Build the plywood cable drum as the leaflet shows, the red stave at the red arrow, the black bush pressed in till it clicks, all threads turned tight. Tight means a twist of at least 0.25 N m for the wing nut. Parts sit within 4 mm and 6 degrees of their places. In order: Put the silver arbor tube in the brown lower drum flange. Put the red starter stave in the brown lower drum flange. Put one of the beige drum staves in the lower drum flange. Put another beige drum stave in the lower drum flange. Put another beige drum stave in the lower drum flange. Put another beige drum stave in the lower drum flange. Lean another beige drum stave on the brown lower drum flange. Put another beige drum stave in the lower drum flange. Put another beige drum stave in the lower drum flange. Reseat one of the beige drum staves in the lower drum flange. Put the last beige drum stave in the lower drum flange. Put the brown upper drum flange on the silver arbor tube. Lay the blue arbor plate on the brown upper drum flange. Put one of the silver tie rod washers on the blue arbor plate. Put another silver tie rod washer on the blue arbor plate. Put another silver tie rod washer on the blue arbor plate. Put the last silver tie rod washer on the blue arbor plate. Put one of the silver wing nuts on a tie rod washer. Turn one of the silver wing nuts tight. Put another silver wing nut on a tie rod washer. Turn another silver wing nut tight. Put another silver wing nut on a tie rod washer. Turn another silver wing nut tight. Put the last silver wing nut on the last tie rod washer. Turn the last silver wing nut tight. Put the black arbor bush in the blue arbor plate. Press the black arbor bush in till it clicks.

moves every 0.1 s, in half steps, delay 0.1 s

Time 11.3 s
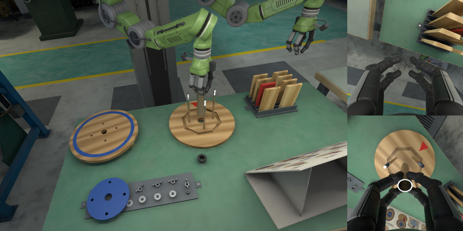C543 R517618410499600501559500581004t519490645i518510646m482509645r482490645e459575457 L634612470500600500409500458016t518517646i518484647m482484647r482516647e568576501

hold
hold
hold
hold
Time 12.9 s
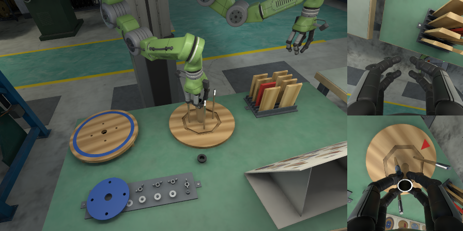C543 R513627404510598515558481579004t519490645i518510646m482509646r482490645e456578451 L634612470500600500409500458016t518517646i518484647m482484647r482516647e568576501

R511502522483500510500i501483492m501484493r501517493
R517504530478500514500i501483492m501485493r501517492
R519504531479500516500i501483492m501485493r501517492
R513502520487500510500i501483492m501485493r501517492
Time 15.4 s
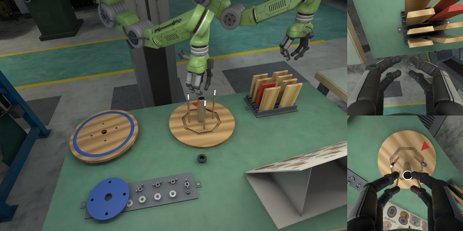C543 R512611408500600500560500580024t519480647i518520646m482520647r482480646e457573457 L620615457500600500401500516016t518517646i518484647m482484647r482516647e559577497

R393476475500508500500 L434510437500580500500
R377484473501508502500 L433510438498582501500
R371488472501508502500 L434508440498582501500
R368492472501510502500 L436510438498580501500
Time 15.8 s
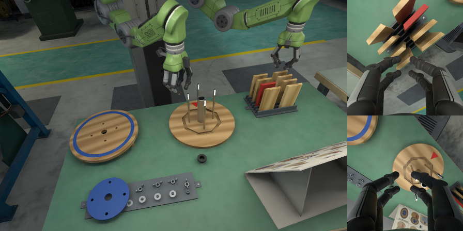C543 R488607402500600500565500576024t519480647i518520646m482520647r482480646e445572460 L607617444500600500427500569016t518517646i518484647m482484647r482516647e552578493

R368494472500510503500 L438510441500576500500
R367492470500508503500 L445508447500568500500
R368494472500508503500 L453506455498558501500
R368494472501510502500 L465504467498544501500
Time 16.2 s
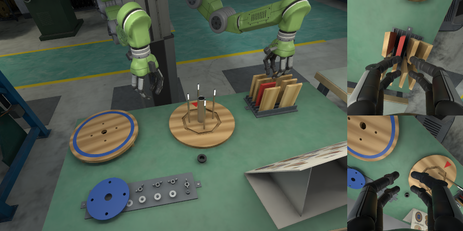C543 R461605396501600500570500572024t519480647i518520646m482520647r482480646e435570464 L595619432500600501470499595016t518517646i518484647m482484647r482516647e548577489

R368494475501510502500 L474502479498530501500
R367496480500508503500 L484500489499518498500
R366498489500508503500 L492500496499510498500
R365500497500510503500
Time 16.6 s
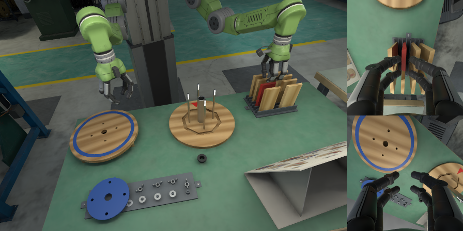C543 R434604392501600500574499567024t519480647i518520646m482520647r482480646e429568464 L592620429500600500485500599016t518517646i518484647m482484647r482516647e546578488

R366500506500510503500
R366502516500508503500
R367504526500508503500
R368508535500510503500
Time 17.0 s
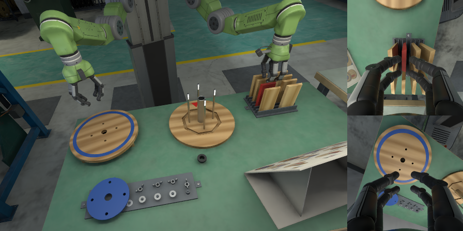C543 R406605394501600500578500562024t519480647i518520646m482520647r482480646e424567465 L592620429500600500486500599016t518517646i518484647m482484647r482516647e546578488

R371510542501510502500
R377512553501508502500
R381512562500508503500
R389516569500510503500
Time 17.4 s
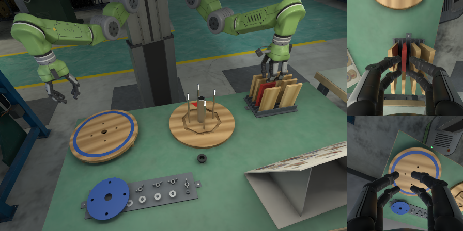C543 R381607405501600500582499557024t519480647i518520646m482520647r482480646e419567467 L592620429500600500486500599016t518517646i518484647m482484647r482516647e546578488

R399516572501510502500
R414516568501508502500
R429514559
R447510545500504503500
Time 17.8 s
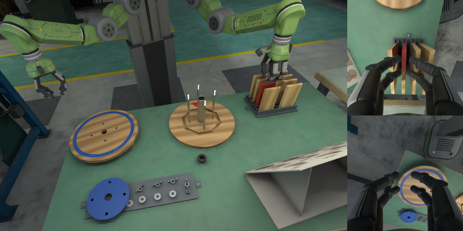C543 R362610418501600500585499553024t519480647i518520646m482520647r482480646e415568470 L592620429500600500485500599016t518517646i518484647m482484647r482516647e546578488

R461506532
R477504520501502502500
R488502511
hold
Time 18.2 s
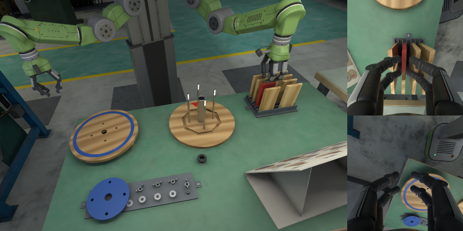C543 R357611422500600500586500551024t519480647i518520646m482520647r482480646e414569470 L592620429500600500486500599016t518517646i518484647m482484647r482516647e546578487

hold
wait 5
R502498503 L502500503
hold
hold
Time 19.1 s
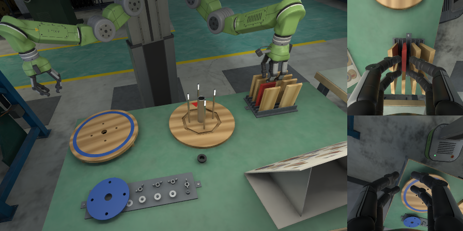C543 R357611423500600500586500551024t519480647i518520646m482520647r482480646e414569470 L592620429500600500485500599016t518517646i518484647m482484647r482516647e546578488

hold
L499514498e502514496
L499530496
L499536498
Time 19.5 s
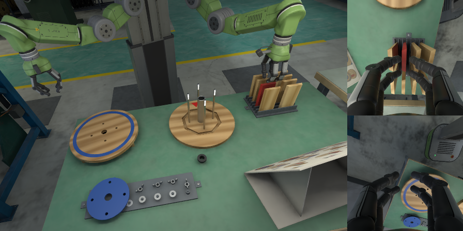C543 R357611423500600500586500551024t519480647i518520646m482520647r482480646e414570470 L592622428500600500485500599016t518517646i518484647m482484647r482516647e546580487

L500528500
L500518503
hold
hold
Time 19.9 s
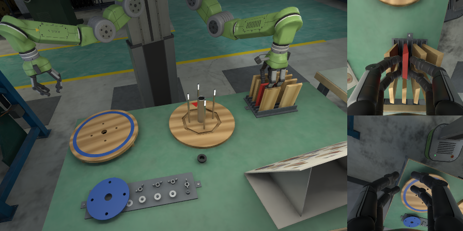C543 R357611423500600500586500551024t519480647i518520646m482520647r482480646e414569470 L592627428500600500485500599016t518517646i518484647m482484647r482516647e546582488

hold
Lt500498500i500503500m500503500r500497500
Lt500496500i500505500m500505500r500495500
Lt500496500i500505500m500505500r500495500
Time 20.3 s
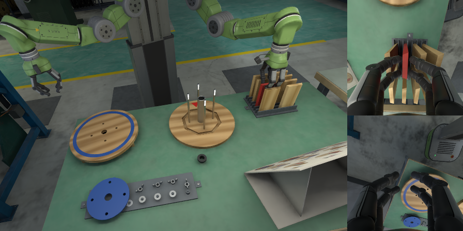C543 R357611423500600500586500551024t519480647i518520646m482520647r482480646e414569470 L592627428500600500485500599012t518515646i518486647m482486647r482514647e546582488

Lt500496500i500504500m500504500r500496500
L500500503t500499500i500502499m500502499r500498499
Lt500489495i500519491m500519491r500481491
Lt500478488i500533480m500533480r500467480
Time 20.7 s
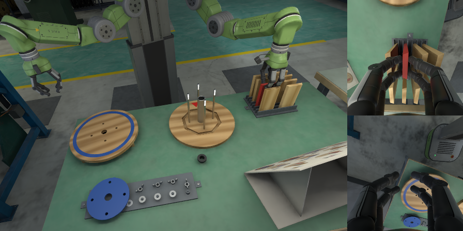C543 R357611423500600500586500551024t519480647i518520646m482520647r482480646e414569470 L592627428500600500485500599007t518512646i518489646m482488647r482512647e546582488

Lt500475485i500536476m500537476r500463476
L500494503t500476486i500535478m500535477r500464477
L500478503t500475486i500536477m500536476r500463476
L498460501t500475485i500537475m500537475r500462475
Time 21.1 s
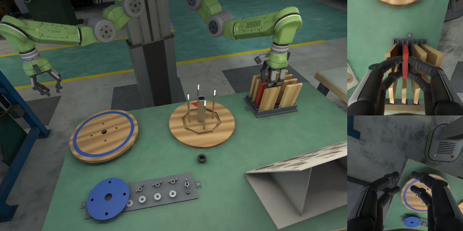C543 R357611423500600500586500551024t519480647i518520646m482520647r482480646e414569470 L592626428500600500486500599005t518511645i518490646m482489646r482511646e546581488

L494448502m500538475
L483446500
L460454500501502502500
L434468500
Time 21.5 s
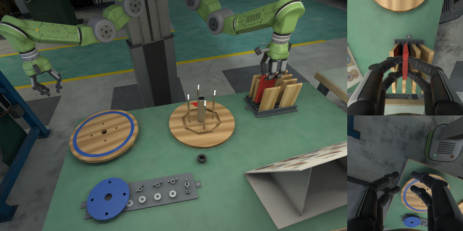C543 R357611423500600500586500551024t519480647i518520646m482520647r482480646e414569470 L588616428500600500486500599005t518511645i518490646m482489646r482511646e545577487

L405482504501502502500t500474485i500538474m500538474r500462474
L384492510
L375498517
L374500523
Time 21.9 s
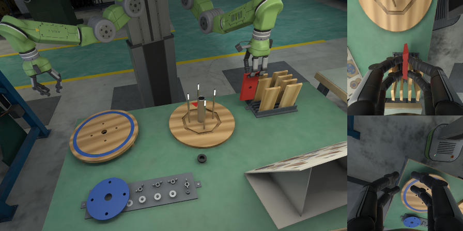C543 R357611423500600500586500551024t519480647i518520646m482520647r482480646e414569470 L565613429500600500487500599005t518511645i518490646m482489646r482511646e533579494

L374502525
L375504527
L375504527
L377506526501498502500
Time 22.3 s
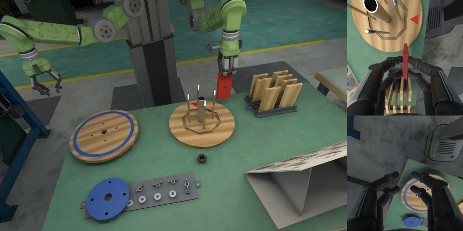C543 R357611423500600500586500551024t519480647i518520646m482520647r482480646e414569470 L539614435501600500487500599005t518511645i518490646m482489646r482511646e522579505

L387506520
L400506513
L421508502
L442512489
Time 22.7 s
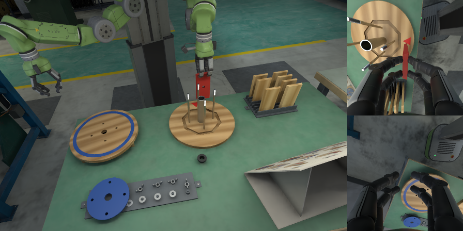C543 R357611423500600500586500551024t519480647i518520646m482520647r482480646e414569470 L518615437501600500486500599005t518511645i518490646m482489646r482511646e518580509

L467514477
L488514471
L500508480
L502502493
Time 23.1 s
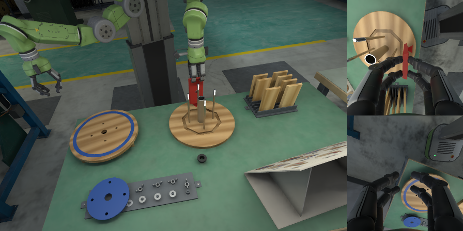C543 R357611422500600500586500551024t519480647i518520646m482520647r482480646e414569470 L514618432500600501486499599005t518511645i518490646m482489646r482511646e517582504

L501500502
hold
hold
L501498502
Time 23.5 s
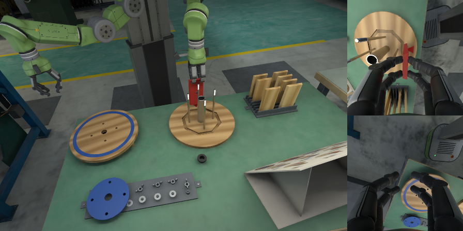C543 R357611423500600500586500551024t519480647i518520646m482520647r482480646e414569470 L514618432500600500486500599005t518511645i518490646m482489646r482511646e517582503

hold
hold
hold
hold
L503510498
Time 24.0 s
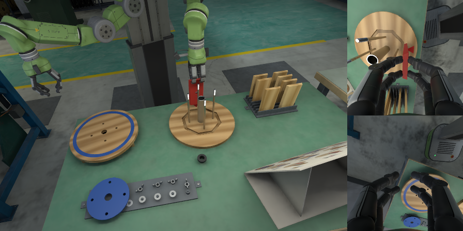C543 R357611423500600500586500551024t519480647i518520646m482520647r482480646e414569470 L514618432500600500486500599005t518511645i518490646m482489646r482511646e517582503

L504520492e501508494
L504524489e501506494
L504520489e502504496
L502520493
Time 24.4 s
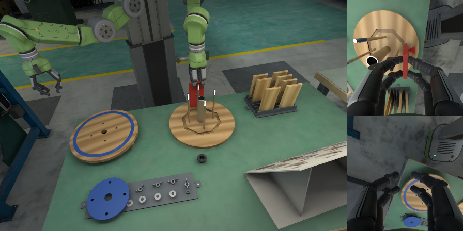C543 R357611423500600500586500551024t519480647i518520646m482520647r482480646e414569470 L514622429500600501486499599005t518511645i518490646m482489646r482511646e517584502

L502520499
L501518502
L501516502
L502510503
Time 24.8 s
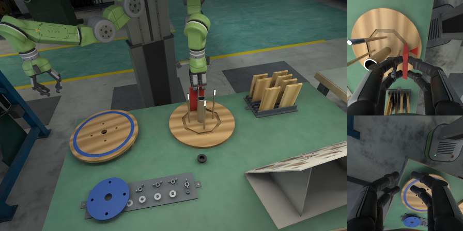C543 R357611423500600500586500551024t519480647i518520646m482520647r482480646e414569470 L515626428500600501486499599005t518511645i518490646m482489646r482511646e517586502

hold
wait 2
Lt500486494i500521490m500521490r500479490
Lt500501500i500501500m500501500r500499500
Li500499500m500499500r500501500
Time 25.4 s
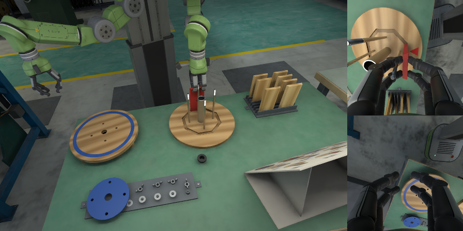C543 R357611423500600500586500551024t519480647i518520646m482520647r482480646e414569470 L515627428500600500486500599007t518512646i518489646m482489646r482512646e517586502

Lt500501500i500499500m500499500r500501500
Lt500501500i500499500m500499500r500501500
hold
Lt500501499i500499499m500499499r500500499
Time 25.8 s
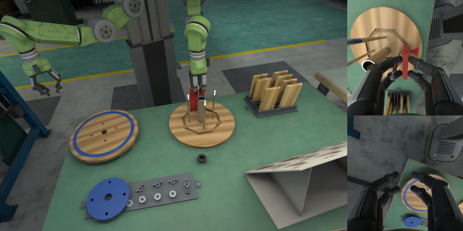C543 R357611423500600500586500551024t519480647i518520646m482520647r482480646e414569470 L515627428500600500486500599011t518514646i518487646m482486646r482514646e517586502

Lr500500499
L500490503
L500470503t500499500
L500452507
L504438515t500500501i500499501m500499501r500502501
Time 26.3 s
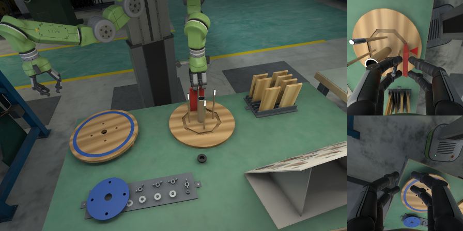C543 R357611423500600500586500551024t519480647i518520646m482520647r482480646e414569470 L515622429500600500486500599011t518514645i518486646m482486646r482514646e517584502

L512438519500502500500t500501501i500498501m500498501
L528448517t500502501r500502501
L553468507
L579484498i500499500m500499500r500501500
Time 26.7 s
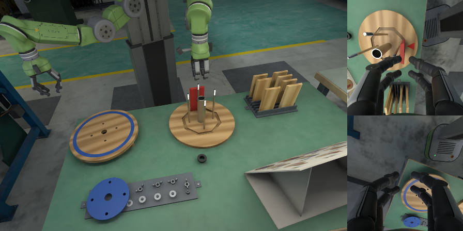C543 R357611423500600500586500551024t519480647i518520646m482520647r482480646e414569470 L520611431500600500487500599014t518515646i518485646m482484646r482516647e519576503

L601500491t500501500
L616510485
L625514483
L625516483
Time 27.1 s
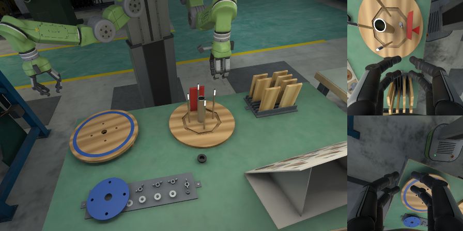C543 R357611423500600500586500551024t519480647i518520646m482520647r482480646e414569470 L543613428499600501487499599016t518516646i518484646m482484646r482516647e525576498

L625518483
L625518483499498498500
L622518483
L617516482
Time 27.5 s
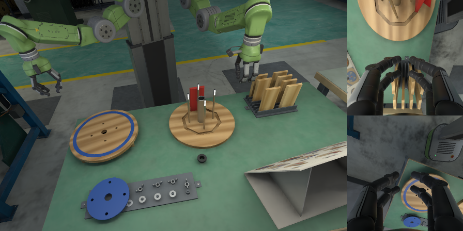C543 R357611423500600500586500551024t519480647i518520646m482520647r482480646e414569470 L569617424499600501486499599016t518516646i518484646m482484646r482516647e536575489

L606514485
L592512486
L573510490498498497500
L552506493
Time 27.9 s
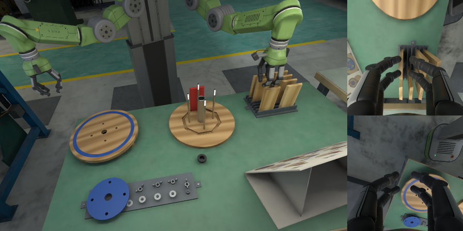C543 R357611423500600500586500551024t519480647i518520646m482520647r482480646e414569470 L589620420499600501486499599016t518516646i518484646m482484646r482516647e547573482

L533504497
L516502498
L507500500
hold
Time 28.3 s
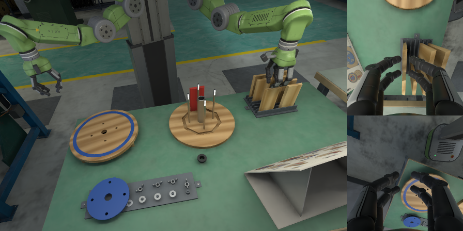C543 R357611423500600500586500551024t519480647i518520646m482520647r482480646e414569470 L593621419500600500485499599016t518516646i518484646m482484646r482516647e549572481

hold
hold
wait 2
L497514502
L496528501
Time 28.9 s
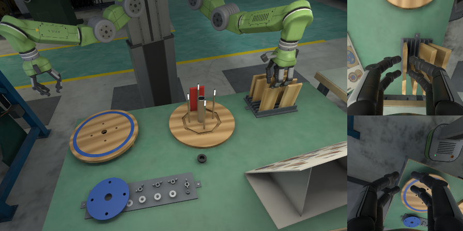C543 R357611423500600500586500551024t519480647i518520646m482520647r482480646e414569470 L593622419500600500485500599016t518516646i518484646m482484646r482516647e549572481

L496532501
L498526501
L500516503
hold
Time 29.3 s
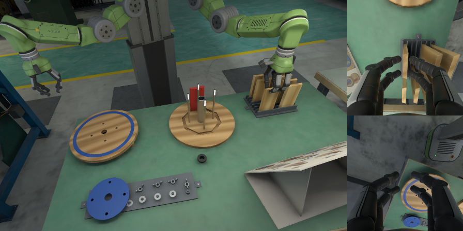C543 R357611423500600500586500551024t519480647i518520646m482520647r482480646e414569470 L593627419500600500485500599016t518516646i518484646m482484646r482516647e548575481

hold
hold
Lt500496500i500505500m500505500r500495500
hold
Lt500496500r500495500
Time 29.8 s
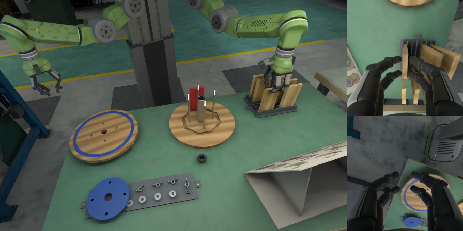C543 R357611423500600500586500551024t519480647i518520646m482520647r482480646e414569470 L593627419500600500485500599010t518513646i518487647m482487647r482513647e548575481

Li500501500m500501500r500499500
Lt500488494i500518491m500518491r500482491
Lt500477487i500535479m500535479r500466479
L501488502t500471483i500541471m500541471r500459471
L500468500t500472483i500541471m500541471r500459471
L497452500500504500500
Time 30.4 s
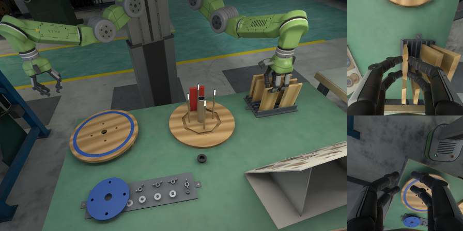C543 R357611423500600500586500551024t519480647i518520646m482520647r482480646e414569470 L593626419500600500485500599005t518511645i518489645m482489645r482511645e549574481

L493446500500510500500m500540472r500460472
L482452496500522500500t500473483
L466460488500540500500
L450472480500560500500
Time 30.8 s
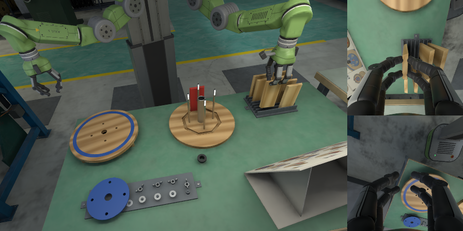C543 R357611423500600500586500551024t519480647i518520646m482520647r482480646e414569470 L590616418500600500497500600005t518510645i518489645m482489645r482510645e547570480

L439484476501572502500
L435490474501578502500
L435492474500580500500
L433494475500580500500
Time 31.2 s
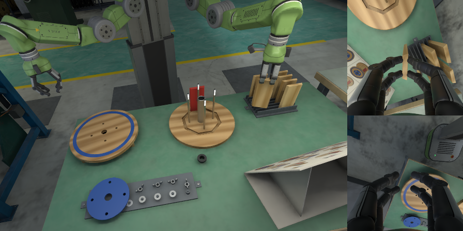C543 R357611423500600500586500551024t519480647i518520646m482520647r482480646e414569470 L578613412500600500548500588005t518510645i518489645m482489645r482510645e541568478

L435496477500578500500
L436498476498580501500
L435498474500580503500
L435496474501580502500
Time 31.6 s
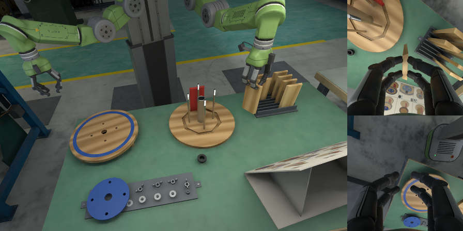C543 R357611423500600500586500551024t519480647i518520646m482520647r482480646e414569470 L564612407500600500588500547005t518510645i518489645m482489645r482510645e536566477

L436496476500578500500
Re500502500 L436496476498578501500e474480489
L435496477498580501500
L433496475498580501500
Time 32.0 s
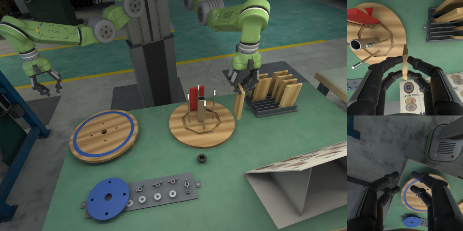C543 R357611423500600500586500551024t519480647i518520646m482520647r482480646e414569470 L550612401500600501600500491005t518510645i518489645m482489645r482510645e530562474

L433498475498580501500
L436498476498578501500
L436498476500578500500
L436498478500580500500
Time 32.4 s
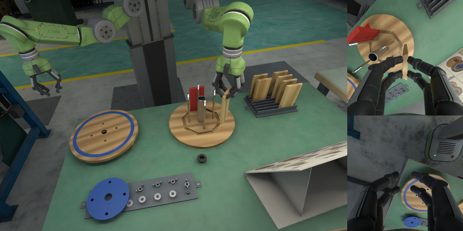C543 R357611423500600500586500551024t519480647i518520646m482520647r482480646e414570470 L536612395500600500578500438005t518510645i518489645m482489645r482510645e525559470

L436496478498580501500
L434498480498580501500
L434498480498580501500
L434502482498578501500
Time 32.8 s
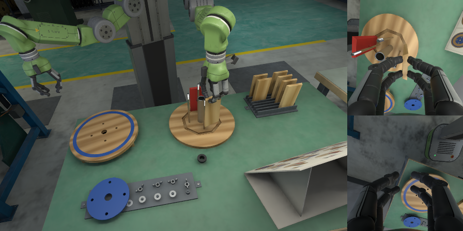C543 R357611423500600500586500551024t519480647i518520646m482520647r482480646e414570470 L522612390500600501530501405005t518510645i518489645m482489645r482510645e519555466

L435506484498578501500
L437508490498578501500
L441510495498576501500
L450512500498566501500
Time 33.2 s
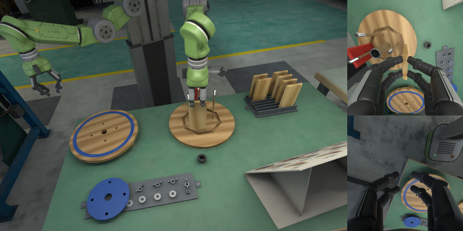C543 R357611423500600500586500551024t519480647i518520646m482520647r482480646e414570470 L508613387500600501474501403005t518510645i518489645m482489645r482510645e513553463

L464516509498554501500
L483516518498538501500
L502514526498522501500
L511508524
